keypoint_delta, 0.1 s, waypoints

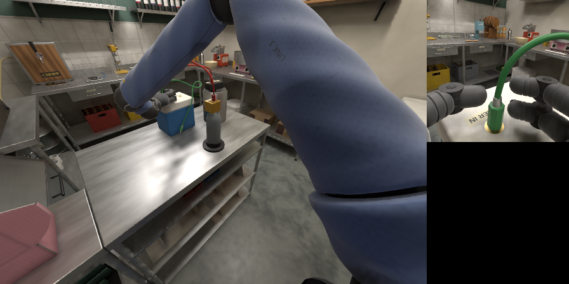R -282 264 804, -7 7 99, 100 -2 7, 23, tips 0 -24 159, 15 22 160, -15 22 160. Base. Camera 1342, 0 60 80, 100 0 0

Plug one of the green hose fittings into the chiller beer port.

R501501500504500500495500499t500503500i500498500m500497500 B500500500
